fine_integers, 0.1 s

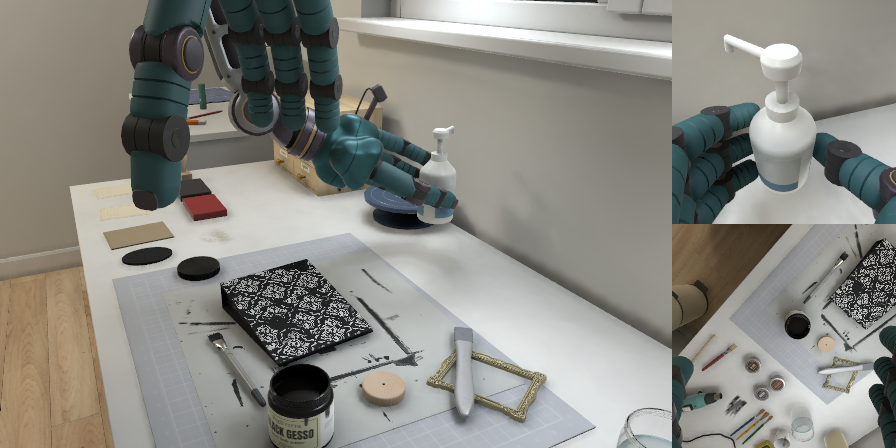R 736 144 353, 0 0 -100, 0 100 0, 202, tips 0 -119 232, 37 116 235, 0 116 235, -37 116 235. L 823 688 128, 79 43 -43, 48 -88 0, 56, tips 0 42 231, 37 -37 233, 0 -42 234, -37 -42 234. Camera 964 -274 465, -30 87 -39, 95 32 0
73630,14413,35262,7,-31377,33,20170,0,-11901,23209,3685,11633,23473,0,11633,23473,-3685,11633,23473,82348,68808,12840,-23830,-6116,-14974,5608,0,4250,23052,3685,-3669,23335,0,-4188,23403,-3685,-4154,23393

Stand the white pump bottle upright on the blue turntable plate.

73637,14433,35242,6,-31407,15,20170,0,-11900,23209,3685,11633,23474,0,11633,23474,-3685,11633,23474,79554,72647,14097,-24059,-5752,-15112,4111,0,2327,22520,3685,-3074,23110,0,-2805,23100,-3685,-2876,23096
